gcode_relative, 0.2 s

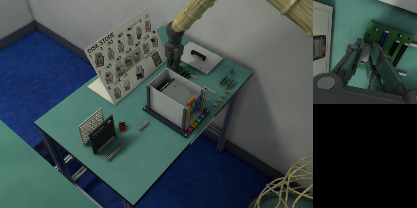R 734 -577 41, 0 0 -100, -82 57 0, 17. Base. Camera 699 627 1187, 6 -63 -77, -99 -10 0

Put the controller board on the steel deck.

G91 G1 X0.1 Y0.6 Z0.5 A0.0 B0.0 C0.0 S0.0
